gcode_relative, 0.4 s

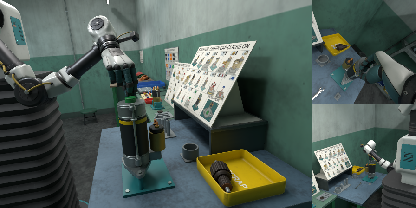R 489 -407 254, 6 -4 -100, 31 -95 6, 8, tips 15 33 125, 24 56 125, 6 57 124, -10 42 56, -22 41 51. Base. Camera 461 -972 361, 18 95 -25, 98 -20 -7

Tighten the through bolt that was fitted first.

G91 G1 X-1.1 Y-0.3 Z0.3 A-1.6 B2.6 C41.8 S15.9
M100 (thumb) 0.0 0.2 0.0
M100 (index) -1.0 2.1 -0.1
M100 (middle) 0.0 2.1 0.9
M100 (ring) 0.5 -0.8 5.4
M100 (little) -0.1 -1.3 4.3
